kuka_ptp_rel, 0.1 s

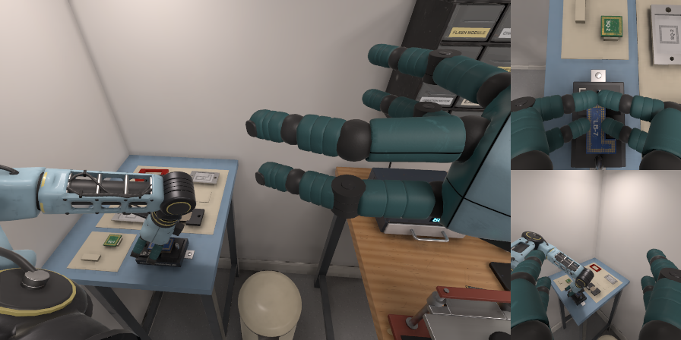R joints 71 19 -33 139 66 -66 119, 296 86 499, 25 96 -10, 96 -25 10, 112, tips 19 -66 131, 19 66 131, -19 66 131, -19 -66 131. L joints 41 90 -67 124 61 -97 -113, 289 464 41, -22 46 -86, 89 46 2, 0, tips 19 8 106, 19 -6 104, -19 -13 109, -19 14 109. Torso joints 673. Base. Camera 125 47 581, 65 41 -64, 53 -85 0

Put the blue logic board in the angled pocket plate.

L: PTP_REL {A1 -0.21, A2 -0.15, A3 -0.16, A4 -0.33, A5 -0.26, A6 0.33, A7 -0.03}
L: GRIP(9.1)
